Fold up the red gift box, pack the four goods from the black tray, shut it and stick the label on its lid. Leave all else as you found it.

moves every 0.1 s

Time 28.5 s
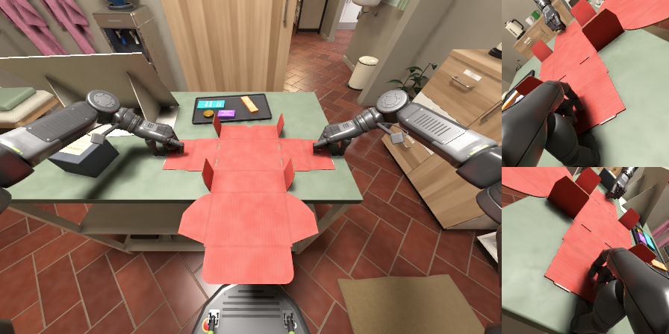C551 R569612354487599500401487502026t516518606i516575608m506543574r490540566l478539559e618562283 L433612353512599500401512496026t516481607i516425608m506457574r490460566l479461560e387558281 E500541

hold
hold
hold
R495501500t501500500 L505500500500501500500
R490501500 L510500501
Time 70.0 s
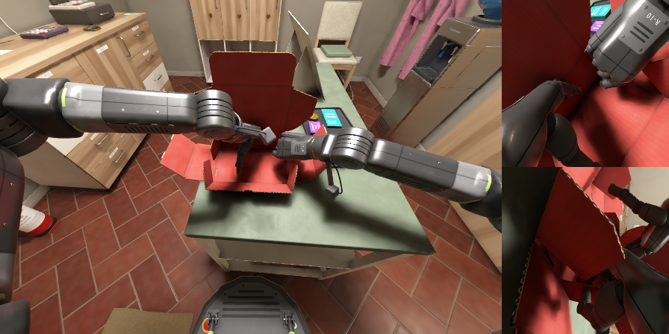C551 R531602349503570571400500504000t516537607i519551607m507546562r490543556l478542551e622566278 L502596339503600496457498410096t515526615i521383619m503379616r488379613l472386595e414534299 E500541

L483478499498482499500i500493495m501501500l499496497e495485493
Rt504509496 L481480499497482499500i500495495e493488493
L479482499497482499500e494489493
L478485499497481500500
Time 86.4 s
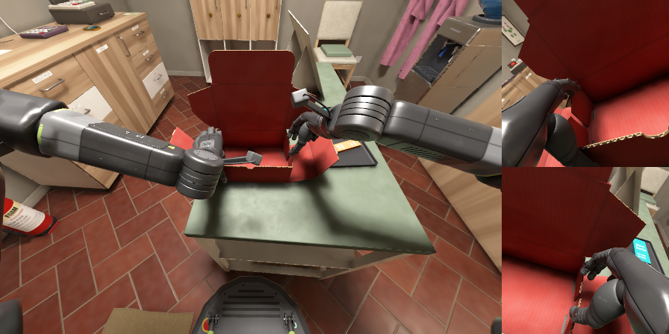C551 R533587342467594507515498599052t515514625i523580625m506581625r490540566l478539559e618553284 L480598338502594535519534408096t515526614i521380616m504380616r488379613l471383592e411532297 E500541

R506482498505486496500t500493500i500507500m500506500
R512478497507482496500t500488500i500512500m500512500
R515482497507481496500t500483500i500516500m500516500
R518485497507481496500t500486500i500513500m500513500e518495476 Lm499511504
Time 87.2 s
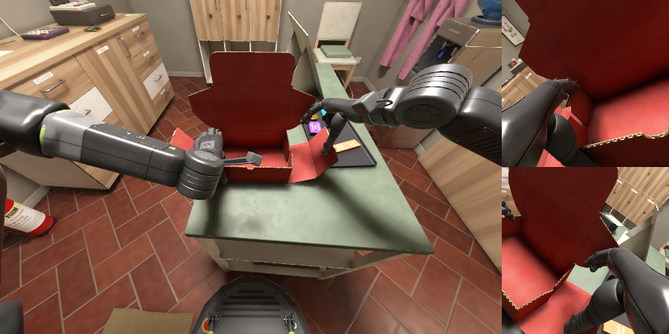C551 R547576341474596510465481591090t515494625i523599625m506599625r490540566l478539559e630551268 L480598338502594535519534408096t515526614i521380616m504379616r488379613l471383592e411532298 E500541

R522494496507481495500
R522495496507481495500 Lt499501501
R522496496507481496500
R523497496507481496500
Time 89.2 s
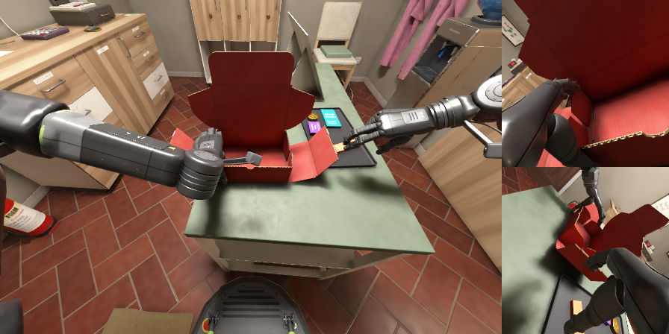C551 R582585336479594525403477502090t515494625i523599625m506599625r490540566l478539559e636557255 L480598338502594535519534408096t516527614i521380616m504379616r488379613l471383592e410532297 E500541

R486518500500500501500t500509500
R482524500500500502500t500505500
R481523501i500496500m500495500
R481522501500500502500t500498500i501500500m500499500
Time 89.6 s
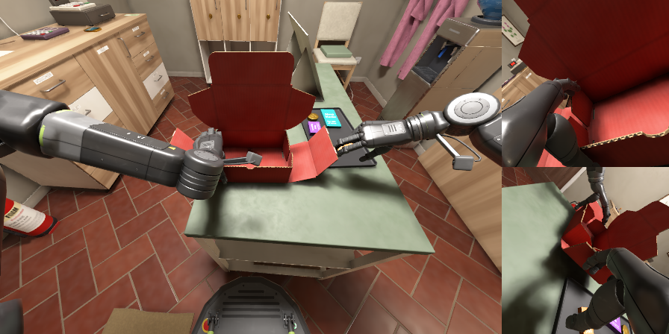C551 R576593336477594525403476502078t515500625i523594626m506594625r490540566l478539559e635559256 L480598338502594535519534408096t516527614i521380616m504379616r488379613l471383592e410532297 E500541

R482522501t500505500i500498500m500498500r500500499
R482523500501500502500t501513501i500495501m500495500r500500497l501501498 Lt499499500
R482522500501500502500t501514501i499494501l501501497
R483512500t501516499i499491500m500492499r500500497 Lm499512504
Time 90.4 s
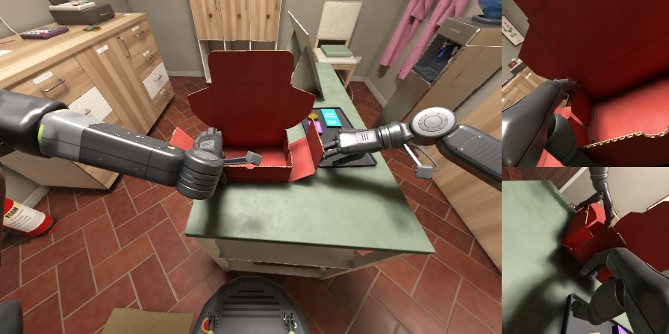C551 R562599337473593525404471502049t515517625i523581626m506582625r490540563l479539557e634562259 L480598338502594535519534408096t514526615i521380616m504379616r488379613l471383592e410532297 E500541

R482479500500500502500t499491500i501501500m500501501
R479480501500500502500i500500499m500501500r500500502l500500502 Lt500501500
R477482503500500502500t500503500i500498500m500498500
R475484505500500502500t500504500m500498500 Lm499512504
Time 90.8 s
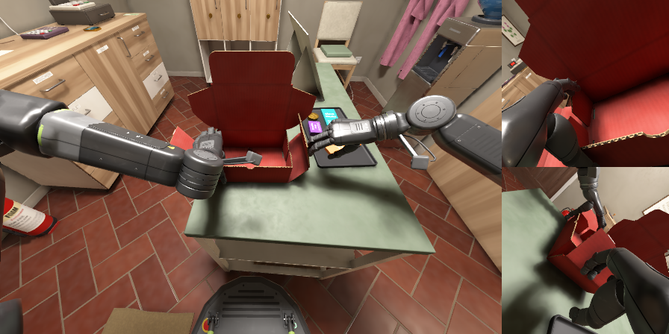C551 R554591338470592525405469502054t515513625i524582625m506581625r490540566l479539559e632561263 L480598338502594535519534408096t514527615i521380616m505379617r488379613l471383592e410532297 E500541

R474485506500500502500t501508499i500496500m500496499r500500498l500500499 Lt500499500
R472488507500500502500t501514498i499493499m500493498r500500497l500500497
R473491507500500503500t500499500i500499500m500499500r500500501l500500501e491498516 Lt501499500
R478492505501500504500i500503501r500500502 Lt502499500
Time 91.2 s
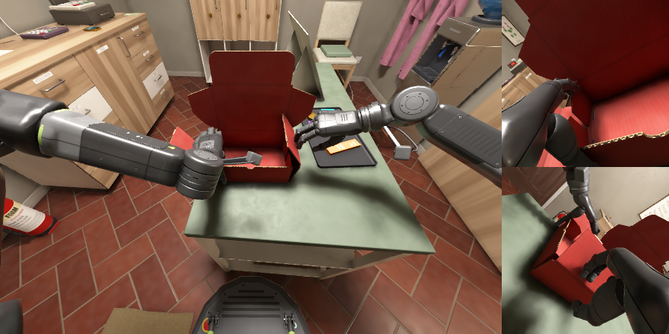C551 R544587340468591524406466502037t516523623i523574625m506576624r490540564l478539557e628561270 L480598338502594535519534408096t514527615i521380616m504379616r488379613l471383592e410532297 E500541

R484492502501500506500i501506501l500500502 Lm499512504
R488493499501500508500i501505500
R488496499500500509500t500499500i501504500
R487499499500500508500
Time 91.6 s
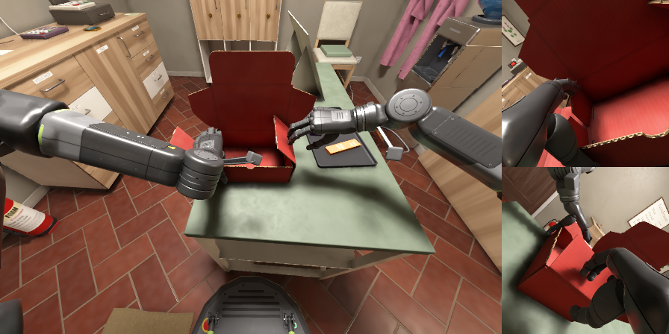C551 R538585341457587525411455502049t515515624i524579625m506579625r490540566l478539559e627562271 L480598338502594535519534408096t516526615i521380616m504379616r488379613l471383592e410532297 E500541

R485502500500500508500i500503500 Lt499500500
R485505500500500508500 Lm499512504
R485508500500500507500
R487508500501500500500i500501500
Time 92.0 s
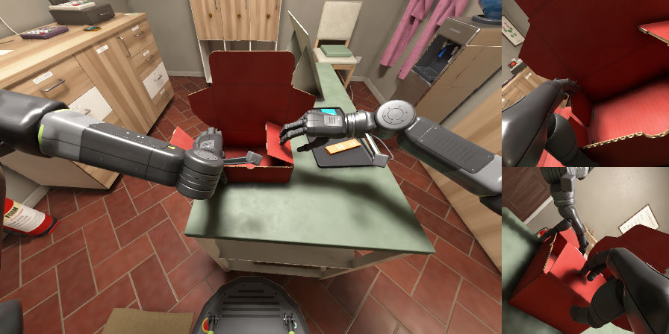C551 R533587341449582525415447502050t515515624i524581625m506579625r490540566l478539559e626567272 L480598338502594535519534408096t516526614i521380616m504379617r488379613l471383592e410532297 E500541

R487507499500500492500
R487505500500500487500i500499500
R488505500500500487500
R493503500500500492500e496488508
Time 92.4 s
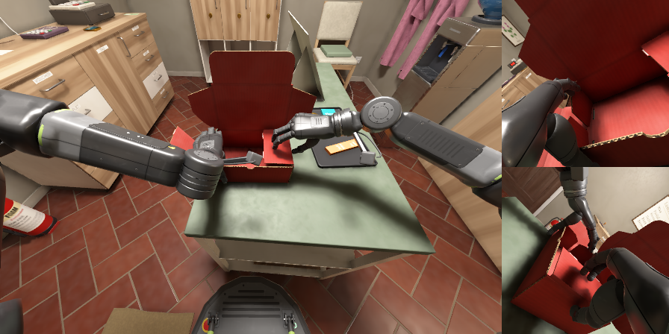C551 R529590341461588525409459502050t515515624i524580625m506579625r490540566l478539559e623564277 L480598338502594535519534408096t515526614i521380616m504379617r488379613l471383592e411532297 E500541

Ri500499500 Lt499501500
Ri500498500 Lm498512503
hold
hold
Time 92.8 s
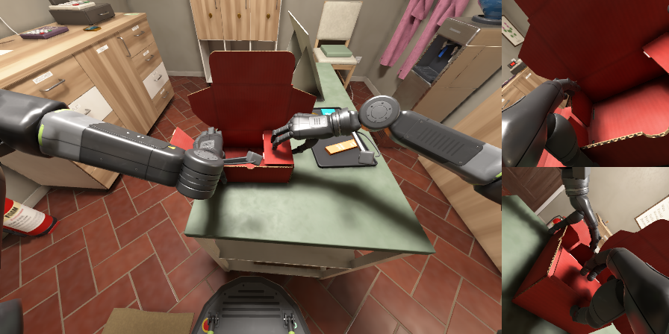C551 R528590341463589525408461502049t515515624i524580625m506579625r490540566l478539559e623562277 L480598338502594535519534408096t514527614i521380616m504380616r488379613l471383592e411532297 E500541

R499504500498499502500
R500509501495498505500i500498501 Lt500499500
R500513502494497507500i500498501
R500513503494496507500i500497500 Lt500499500
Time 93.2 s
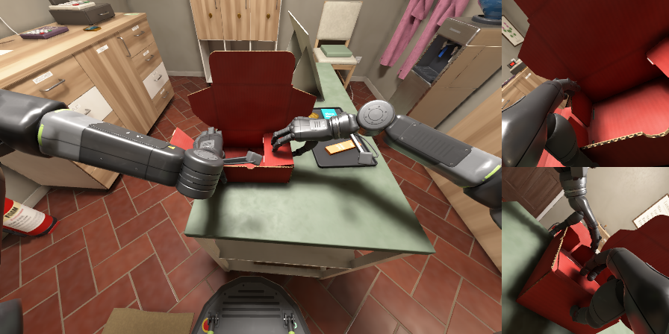C551 R528593341456588518411455502049t515515624i524579626m506579625r490540566l478539559e622566278 L480598338502594535519534408096t515527614i521380616m504380616r488379613l471383592e410532297 E500541

R499513503494496507500
R499513502494497506500
R500514501496498504500 Lm499511504
R499514500
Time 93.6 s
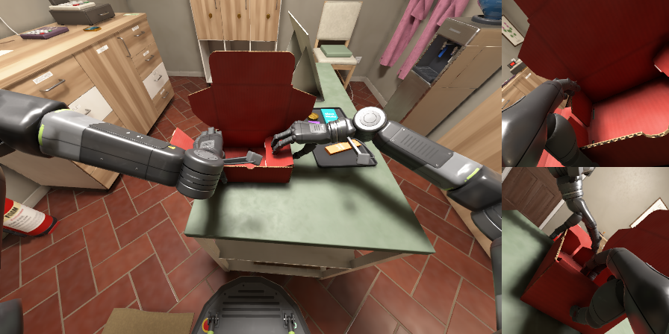C551 R528597342448585511415448501049t515514624i524578625m506579625r490541565l478539559e620571279 L480598338502594535519534408096t515526614i521380616m504380616r488379613l471383592e411532298 E500541

R498517500499500498500
R498519500498500495500
R497519499497500493500t500501500i499499500r500499502
R496518499497500490500
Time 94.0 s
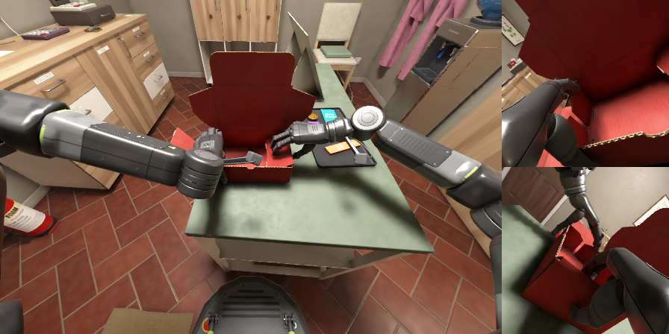C551 R528598343454588513412453501049t515515624i523578625m506579625r490543561l478539559e620571280 L480598339502594534519533408096t515526614i521380616m504379616r488379613l471383592e411532298 E500541

R495517499496500488500
R495516499496499487500i500499500r500498505e493487511
R494514499496499487500r500497506
R494513498497499487500r500498508
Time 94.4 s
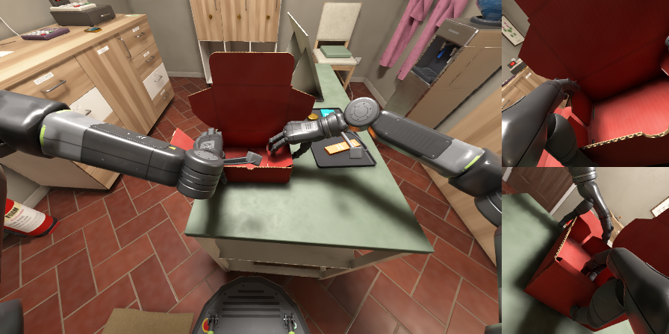C551 R528599343467594512406467502048t515515624i523578625m506579625r490541559l478539559e618564284 L480598338502594534519533408096t515526614i521380616m504379616r488379613l471383592e410532298 E500541

R494512498497500491500i501500500r500498509 Lt500500501m499512504
Rr500499510
Rr500499511
R497511498497498500500t500503500m500497500r500500510 Lt501500500
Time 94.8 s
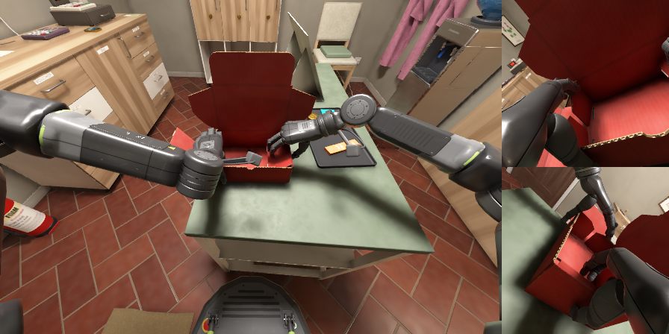C551 R528599343474596512404474503048t515515624i524579625m506579625r490538560l478539559e617562285 L480598338502594535519534408096t514526615i521380616m504379616r488379613l471383592e410532298 E500541

R499507498497498505500i500498500m500499500r500501507
R501503498497499510500t500507499i499496499m500497499r500502504l501500499
R503502499498499510500r500502502l501500498 Lt501500500
R503502499t501508499i499496499m500497499 Lt501500500
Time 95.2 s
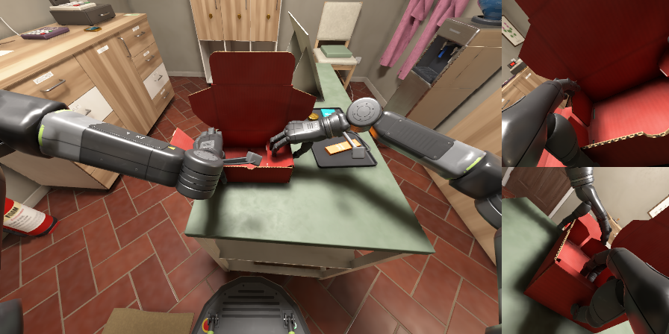C551 R528598342464593511407463502043t515518624i523576625m506576624r490541562l479539558e618565282 L480598338502594535519534408096t515527615i521380616m504380617r488379613l471383592e410532298 E500541

R502502499499500498500i500497500l500500498
R501502499498500493500i500497500m500498500r500500501
R500502499498500489500i500497500m500497500
R501502499499500488500t500505500i500496500m500497500
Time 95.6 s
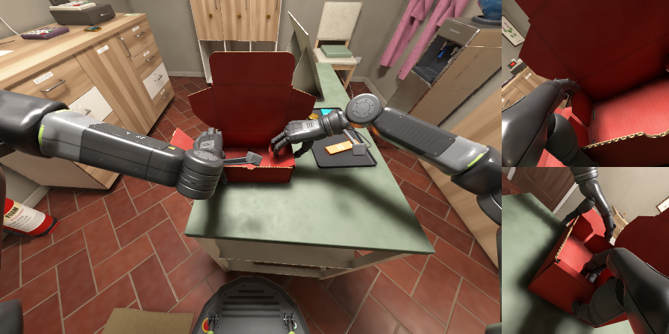C551 R530598342473596510404473502037t515522624i523575625m506574625r490541562l478539557e618563283 L480598338502594535519534408096t515527615i521380616m504380617r488379613l471383592e410532297 E500541

R501501499499500488500i500496500m500497500r500500501e495484508
R501501499499500488500t500504500i500496500m500497500 Lm498510504
R501501499499500489500t500504500i500495500m500496500
R502500499500500491500t500503499i500495499 Lt501500500
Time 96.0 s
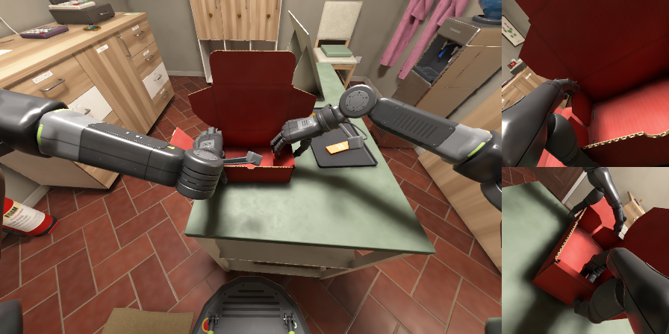C551 R531598342488599509401488503031t516527624i524573626m506572625r490541562l478539557e616557286 L480598338502594535519534408096t515527615i521380616m504380617r488379613l471383592e411532297 E500541

R502500499500500494500t500503499i500494499m500496499 Lt501500499
Rt500503499m500495499
Rt500502500 Lt500500499m498509503
R501501500
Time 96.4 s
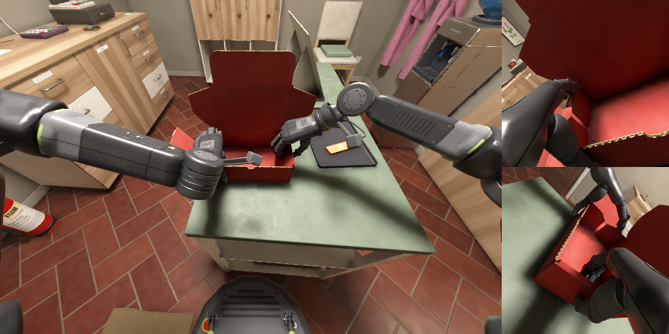C551 R531598342492599509400492502026t516530623i524571625m506570625r490541562l478539557e615555287 L480598338502594535519534408096t517523616i521380616m504380617r488379613l471383592e411532297 E500541

R501503500500500502500i499495499 Lt499503498
R502506500500500503500t500501500m500496499 Lt499505498
R502508500
R502509499t500502500i500496500 Lt498505498m498508503
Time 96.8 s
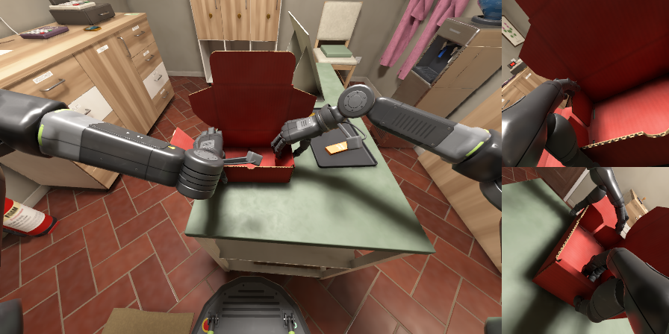C551 R531599342489599510401489502025t516530623i524569625m506569625r490542561l478539557e616556287 L480598338502594535519534408096t516527614i521380616m504380617r488379613l471383592e411532298 E500541

R502510499t500503500i500496500r500499501 Lt498502499
R503512499t500505499i500496500m500497500r500499501
Rt500507498i499495499m500496499r500499501l501501499
Rt500508498i499494499m500495499r500499501
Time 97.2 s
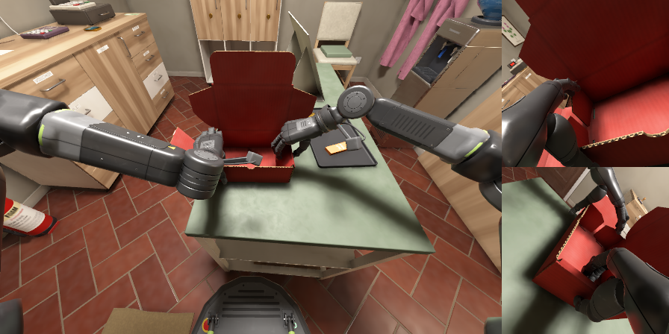C551 R531599342489599511401489502022t516530623i524567625m506567625r490543560l479540556e616557287 L481598338502594535519534408096t515529613i521380616m504380617r488379613l471383592e411532298 E500541

R503511499t500509498i499493499m500494499r500499501 Lt500499500
Rt501510498r500498500l500500499
Rt501512497i499493498m499494498r500498500 Lt500499500m498508502
Rt501513496i499493498m499494498l500500499
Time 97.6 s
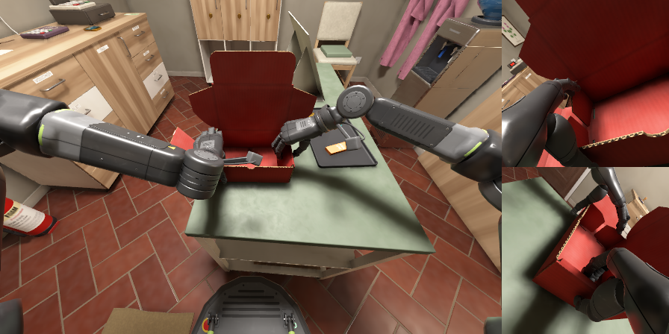C551 R531599342490599511401490502018t515531624i523564625m506564624r489543559l478540555e615557287 L481598338502594535519534408096t514527614i521380616m504380616r488379613l471383592e411532298 E500541

Rt501515496i499492498m499494498
Rt501516495m500494498l501500499 Lt501500500
Rt501517495i499493498m500494498r500498500
Ri499493498r500499500l500501499 Lt502499501
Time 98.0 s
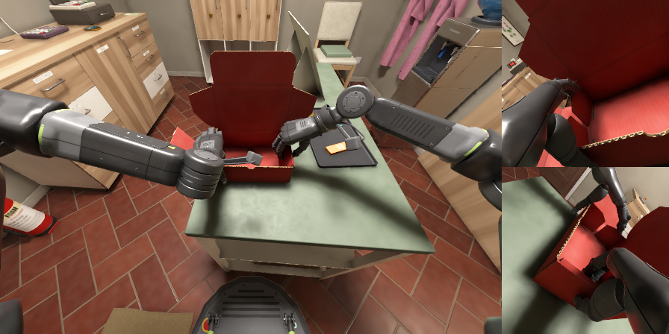C551 R531599342490599511400490501014t515532623i523561624m506561624r489544558l479540554e615556287 L481598338502594534519533408096t514527614i521380616m504379616r488379613l471383592e411532298 E500541

Rt502518494m500495498l500501499
Rt502519494i499493498m500495498r500498500
Rt502520493m500495498l501500499 Lm497508504
Rt502521492m500494497r501498500
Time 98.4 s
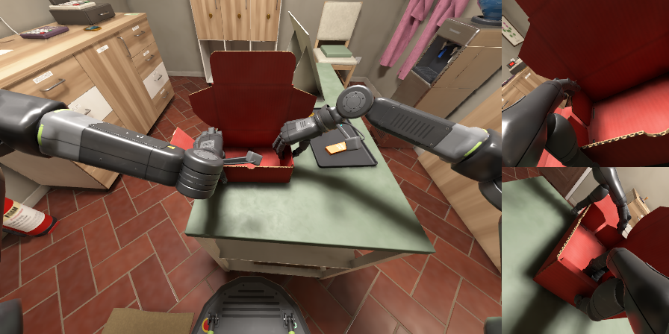C551 R531599342491599511400490501012t515532623i523559624m506559623r489545558l478541553e615556287 L481598338502594534519533408096t515527615i521380616m504379616r488379613l471383592e411532298 E500541

Rt502522492i499493497l500500499
Rt502522491r500499499
Rt502523491i499493497m499494497l500501499
R502510499498501505500t501512496i500497499m500497499r500499500
R502510499498501510500t500499500i500500501m500500501r500500501l501500500
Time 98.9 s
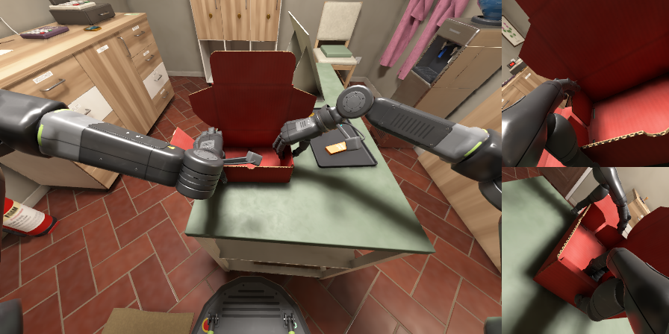C551 R531599342490599511401489501011t515532623i523559624m506558623r489545558l478542552e616557287 L481598338502594535519534408096t515527615i521380616m504379617r488379613l471383592e411532298 E500541

R501510499498501514500i500502500m500501500 Lm497508503
R501510499498501515500t500499500i500502500m500502500l500499501
R500511499498501515500t500503499i500500499m500500499
R500511500498500514500t500504499i500500499m500500499 Lt501499500
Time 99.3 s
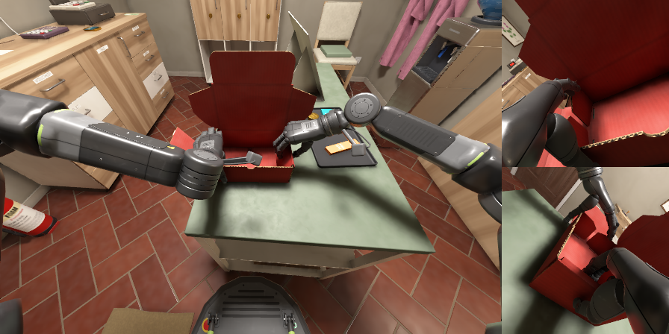C551 R530599342472595512404472501021t515526624i523562624m506562624r489546559l478541553e618563283 L480598338502594535519534408096t515527615i521380616m504379617r488379613l471383592e411532298 E500541

R499511500498500512500t501499499i500506500m500507500r501498501l500500501e503516493
R499512500498500511500t501493500i500515501m500516501r501498502l501498503
R498512500498501512500t501490500i500519501m500520501r501495505
R497512499497500512500t501491500i500518500r500496506l500500502
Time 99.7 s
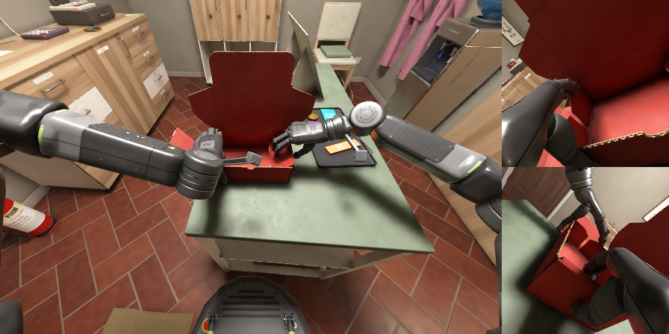C551 R529599343458590512410457501043t515518624i523576625m506576625r490545559l479539555e620568281 L480598338502594534519534408096t515525615i521380616m503379617r488379613l471383592e410532298 E500541

R497513499497500509500t500493500i501512500m500504501r500494509l500500502 Lt500501500
R498515499t500498500i501502500m500498500r500495510 Lm499509503
R498517500497500499500t499502501i501495501m500496501r500495510 Lm499509502
R497518500497500494500i500493500m500498500r500496509l501500502
